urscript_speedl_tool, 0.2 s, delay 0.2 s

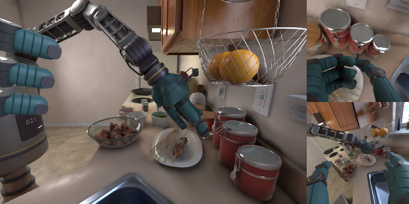R -223 -25 242, 62 25 75, 68 31 -67, 202, tips 0 -119 232, 37 116 235, 0 116 235, -37 116 235. L 169 224 469, 63 77 -9, 7 -17 -98, 0, tips 0 0 232, 37 -18 174, 0 -18 173, -37 -18 174. Camera 355, 0 25 97, 100 0 0

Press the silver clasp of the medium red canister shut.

speedl(in_tool([0.000, 0.000, -0.001, 0.00, 0.00, 0.00]), a=5) # right
rq_move(0) # right
set_thumb([0.000, 0.000, 0.000]) # right
set_index([0.000, 0.000, 0.000]) # right
set_middle([0.000, 0.000, 0.000]) # right
set_ring([0.000, 0.000, 0.000]) # right
speedl(in_tool([0.019, -0.001, 0.090, 0.00, 0.00, 0.00]), a=5) # left
rq_move(255) # left
set_thumb([0.000, 0.000, 0.000]) # left
set_index([0.000, 0.000, 0.000]) # left
set_middle([0.000, 0.000, 0.000]) # left
set_ring([0.000, 0.000, 0.000]) # left
